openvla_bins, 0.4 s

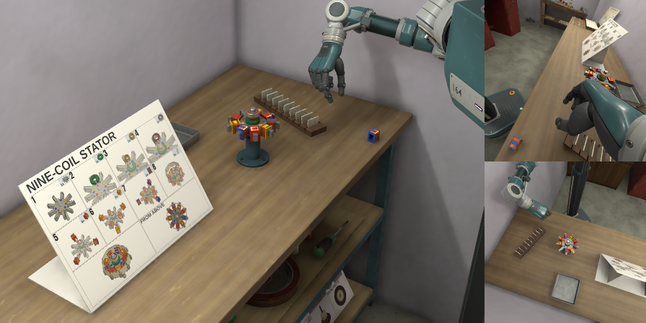R 252 -180 1906, 26 91 31, -67 40 -62, 20, tips 15 22 124, 15 72 125, 6 43 74, -10 40 66, -22 39 59. Base. Camera 1858, -1 -83 -55

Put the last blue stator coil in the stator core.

144 138 134 130 78 96 54 128 128 128 128 128 128 128 128 128 128 128 128 128 128 128 128 128 128
